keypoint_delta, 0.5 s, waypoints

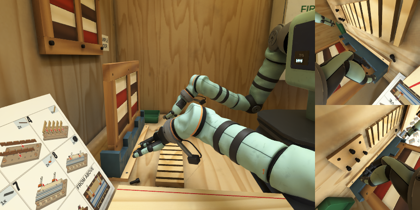R 46 266 867, -55 58 60, -45 40 -80, 5, tips 12 31 104, 18 49 105, 3 50 106. L -60 265 510, -88 45 -18, 7 -24 -97, 13, tips 13 -22 105, 13 -57 105, 5 -36 62. Base. Camera 353, 0 24 97, 100 1 0

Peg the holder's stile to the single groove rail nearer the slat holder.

R502527508454435497462437508t500506498i500498499m501495498 L484487501548559483536550492t500501500i500499500m500500501 B501500500
